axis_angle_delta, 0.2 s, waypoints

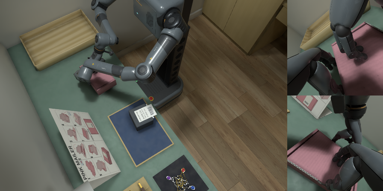R 472 -28 867, -16 0 -99, 99 3 -16, 49, tips 17 15 123, 27 82 125, 6 78 124, -16 82 121. L 592 -19 833, 0 4 -100, -17 99 4, 54, tips 18 -12 123, 27 -82 125, 6 -82 124, -13 -40 67. Base. Camera 685 800 2063, -25 -37 -90, -82 57 -1

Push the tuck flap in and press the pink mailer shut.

right position: -0.2 -0.5 1.2; rotation: 0.00 0.10 1.00 2.8; gripper: 5.3; thumb: 0.0 -0.3 0.0; index: 0.0 -0.1 0.0; middle: 0.0 0.3 0.0; ring: 0.0 0.0 0.0
left position: 0.1 0.0 0.0; gripper: 5.4; thumb: 0.0 0.0 0.0; index: 0.0 0.0 0.0; ring: 0.0 0.0 0.0
base: 0.0 0.0 0.0
